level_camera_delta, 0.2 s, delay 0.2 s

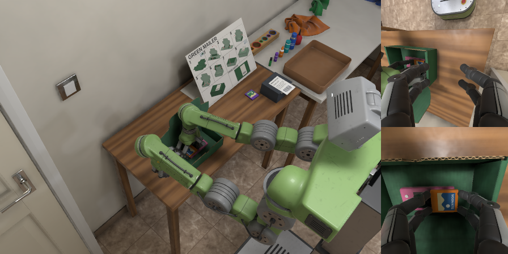R 1 1367 935, 1 100 0, -70 0 -72, 52, tips 18 -34 146, 18 34 146, -18 34 146, -18 -34 146. L -79 1276 793, 26 93 27, -64 37 -67, 60, tips 18 38 147, 18 -38 147, -18 -38 147, -18 38 147. Base. Camera 2182, 0 79 61, 100 0 0

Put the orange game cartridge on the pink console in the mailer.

R500501500500500500501t500499500i500501500m500501500r500499500 L500500500500500500499i500500500m500500500r500500500 B500500500
